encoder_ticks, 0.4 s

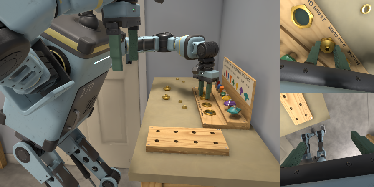R joints 152 59 -80 119 -54 114 -111, 349 -275 301, 1 -1 -100, 0 -100 1, 110. L joints 117 45 -90 95 89 -89 -86, 546 253 38, 0 1 -100, -70 71 1, 33. Torso joints 386. Base. Camera 509 -751 396, -25 91 -33, 97 25 -4
3781,2720,1137,3402,1435,3340,787,110,3379,2560,1025,3125,3057,1030,1072,33,386,0,0,2048

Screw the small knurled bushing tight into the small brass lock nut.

3779,2721,1136,3403,1434,3339,786,110,3383,2562,1016,3126,3061,1041,480,27,387,0,0,2048
